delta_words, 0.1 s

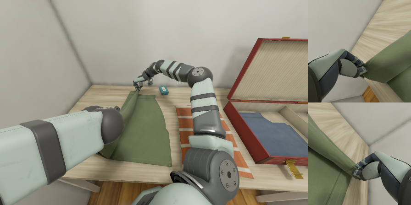R -115 430 593, -15 99 2, -96 -15 22, 1, tips 12 29 105, 18 43 106, 2 42 105, -11 40 103. L -235 375 182, -1 100 0, 98 0 -21, 0, tips 15 -29 105, 18 -41 105, 4 -40 105, -10 -38 103. Base. Head -43 43. Camera 512, 0 69 73, 100 0 0

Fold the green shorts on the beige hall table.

R right 2 tipaway 0 close 1t507540476i497476486m503488493r501499500 L right 2 up 1 tipaway 0t504460476i496525485m500511493r500499500 B500500500 E501500
